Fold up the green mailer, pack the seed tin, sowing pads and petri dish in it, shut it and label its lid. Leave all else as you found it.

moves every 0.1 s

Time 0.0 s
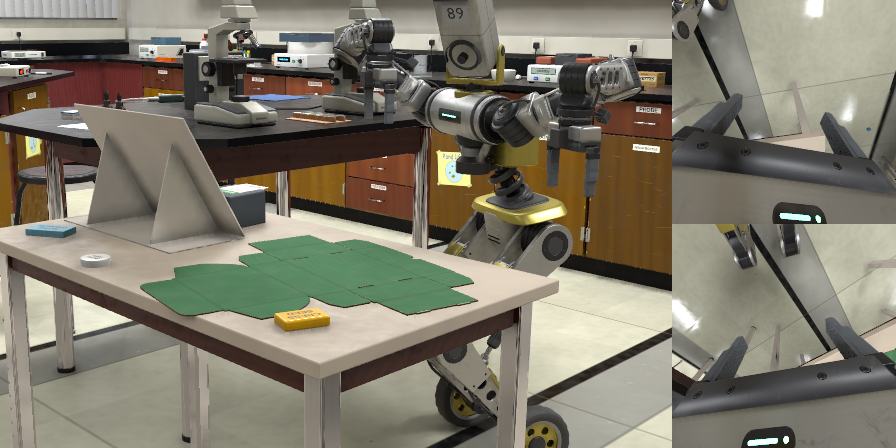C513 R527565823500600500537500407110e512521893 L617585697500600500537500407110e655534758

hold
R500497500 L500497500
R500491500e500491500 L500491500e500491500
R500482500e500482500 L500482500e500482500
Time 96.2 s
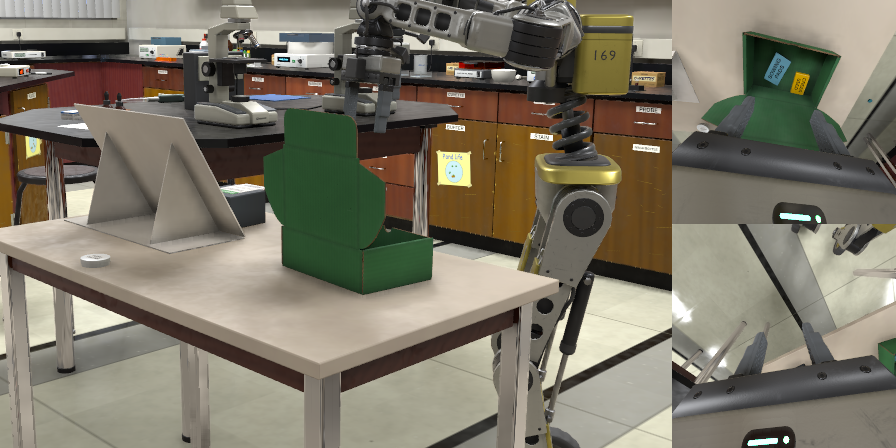C513 R532549802500600500544500410050e571488863 L513552662489599492560500420079e580511631

L509462499500491500500
L504482500
hold
hold
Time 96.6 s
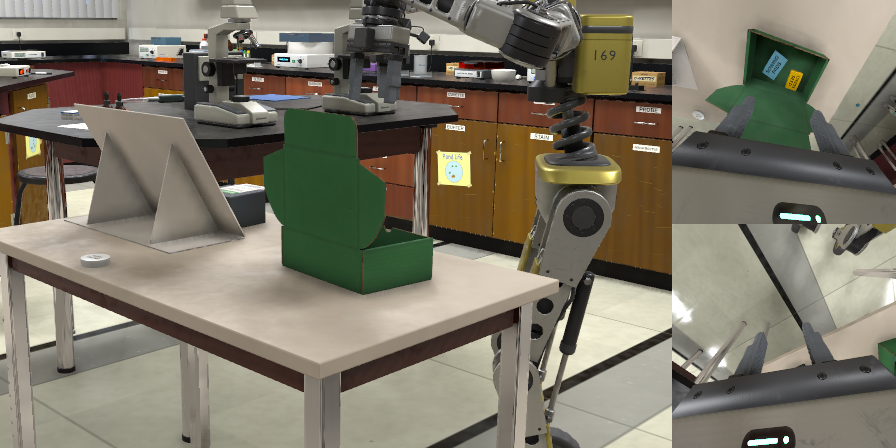C513 R532549802500600500544500410050e571488863 L516539661490599491567500426079e579510632

hold
hold
hold
L500501500
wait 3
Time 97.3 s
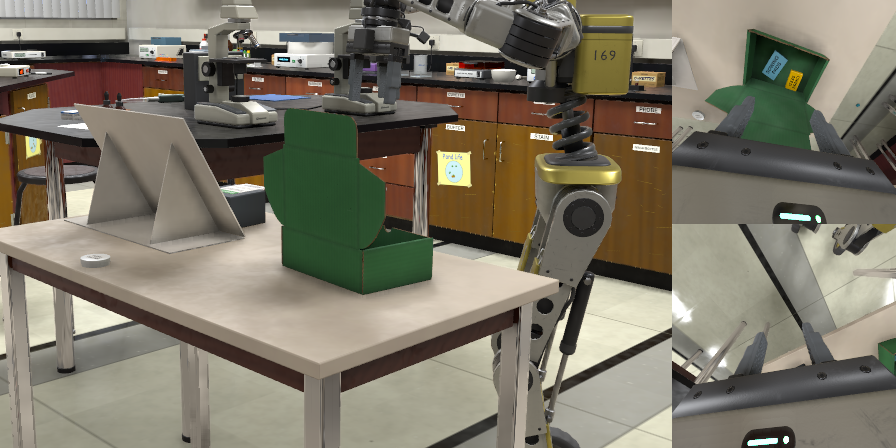C513 R532549802500600500544500410050e571488863 L516539661490599491567500426079e579510632

B503500498
B510500494
B521500488
L498501501 B533499482
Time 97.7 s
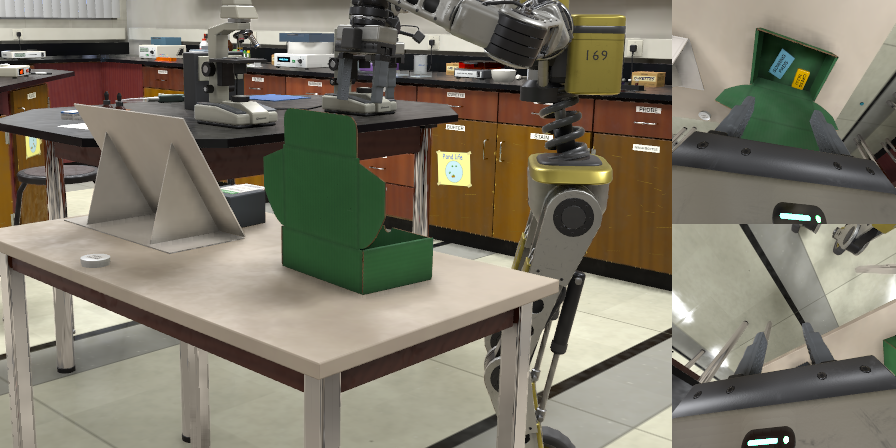C513 R528549805500600500542500409050e568488864 L508539665490599491565500424079e573510633

B543499476
R499501501 L498501502 B551499471
B557499467
B562498464
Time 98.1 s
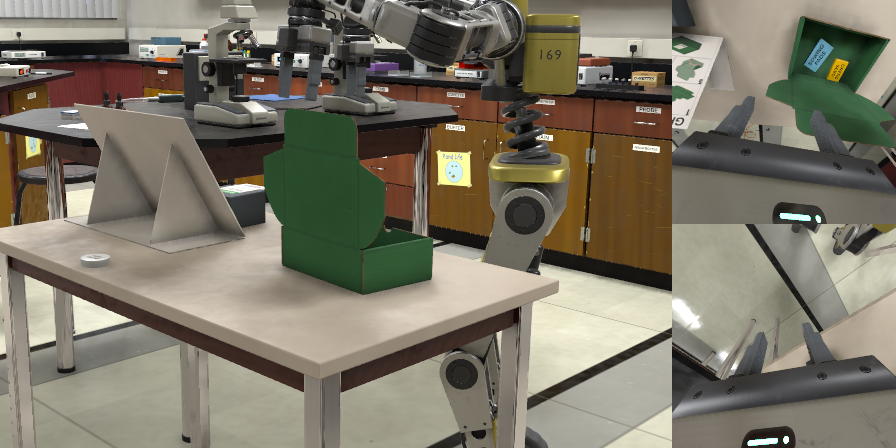C513 R513549816500600500535500406050e557488873 L482539678489599492559500420079e542511642

B565497462
B567497461
B566498462
B563498463
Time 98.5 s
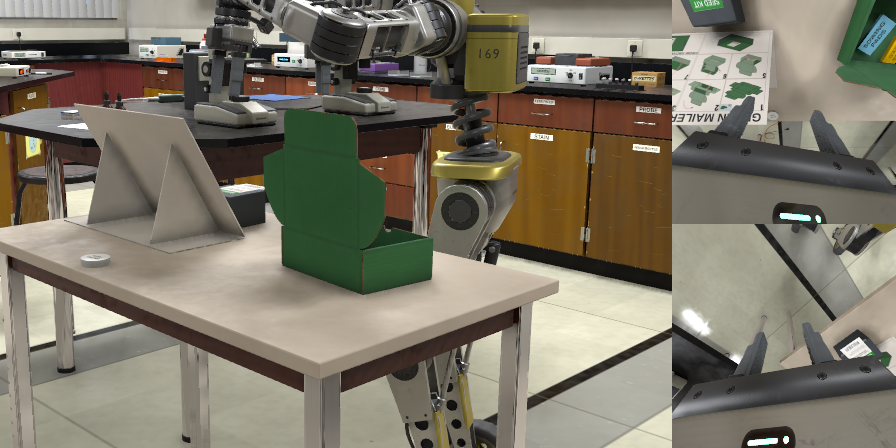C513 R490549837500600500522500403050e543488886 L442539704488599493549500413079e501511658

B559498466
B552498470
B544499475
B535499480
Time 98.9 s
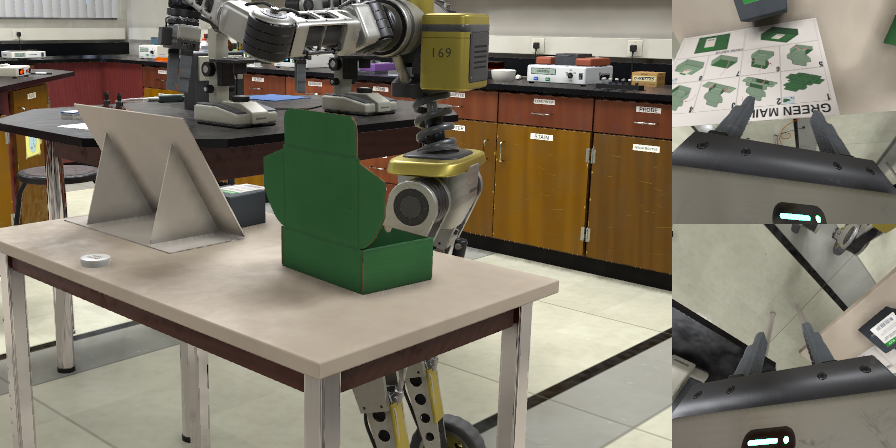C513 R476550853500600500514500401050e533488897 L417539725488599494541500409079e470511675

B525500485
L501499499 B513500492
hold
L502499498
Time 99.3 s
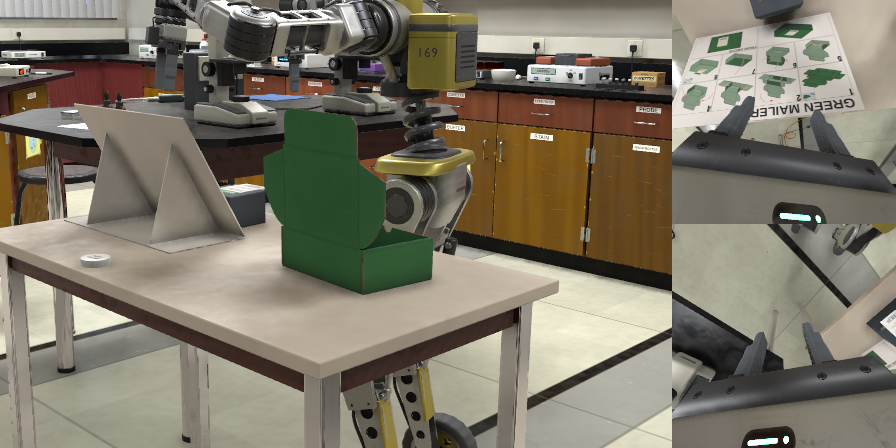C513 R473550857500600500512500401050e530488901 L411539730488599494539500408079e461511680

hold
hold
hold
hold
hold
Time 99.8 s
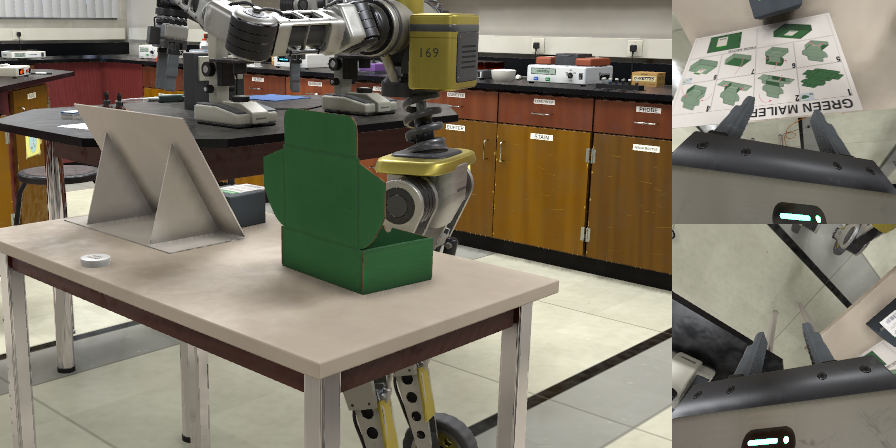C513 R474549856500600500512500401050e530488901 L412539729488599495539500408079e461510680

L488502482
L477504464
L473509456
L474515458
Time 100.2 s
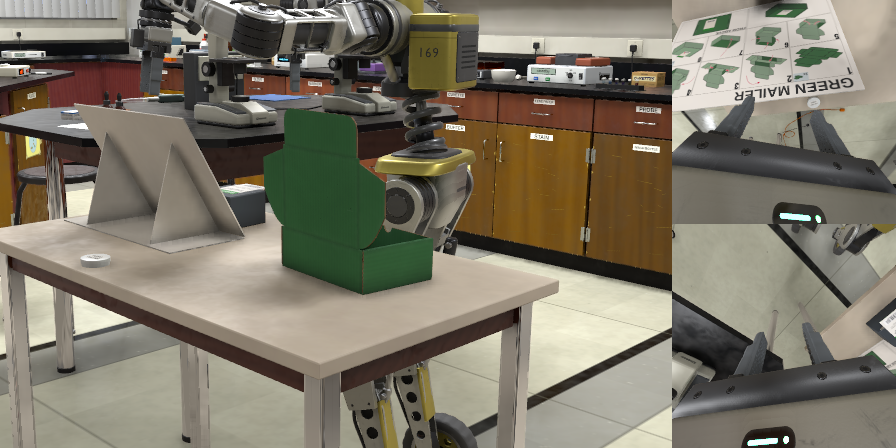C513 R474549856500600500512500401050e530488901 L404541717488599495539500408079e465509677

L476521460
L479527462
L482532464
L484536467
